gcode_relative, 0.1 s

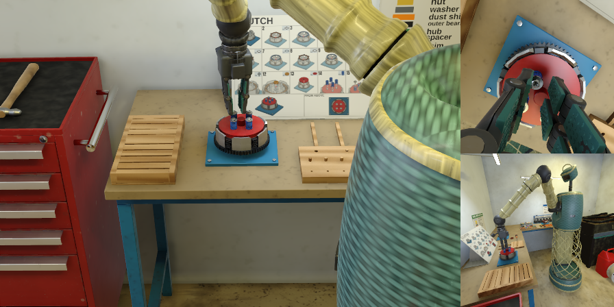R 602 -696 130, 0 0 -100, -86 -51 0, 22. Base. Camera 103 688 895, 30 -80 -53, -94 -34 -3

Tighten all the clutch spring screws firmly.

G91 G1 X2.1 Y-1.3 Z-3.4 A0.2 B-0.1 C3.1 S21.7
